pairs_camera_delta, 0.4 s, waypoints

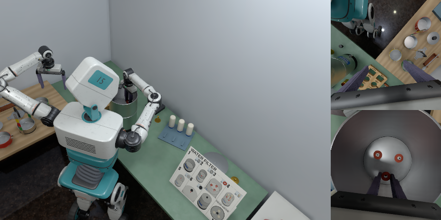R -270 -65 1931, -11 69 72, -69 -57 44, 32. L -708 -149 1677, -11 69 72, -99 -4 -12, 128. Base. Camera 1586, 11 -69 -72

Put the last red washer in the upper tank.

R: position x=+2 y=+3 z=+3 grip=-4 | L: position x=+1 y=+0 z=-1 rotation rx=+0.2 ry=+0.0 rz=+0.1 | base forward=+0 left=+0 turn_left=+0.0
